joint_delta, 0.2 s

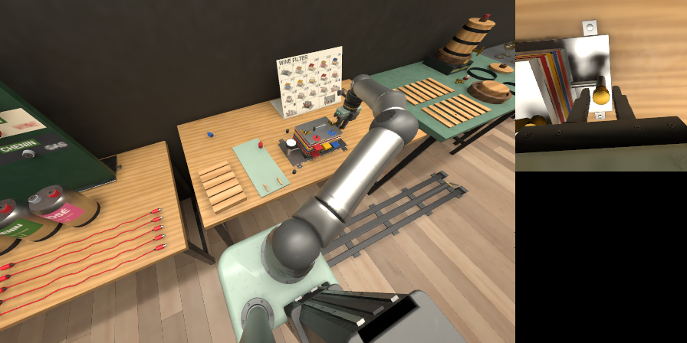R joints -105 -64 -131 59 -46 74 148, 442 -543 70, -2 0 -100, 0 -100 0, 33. Torso joints 498. Base. Camera -3 121 677, 51 -23 -83, -41 -91 0

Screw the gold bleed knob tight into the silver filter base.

R515486542505457510245500 B500500500
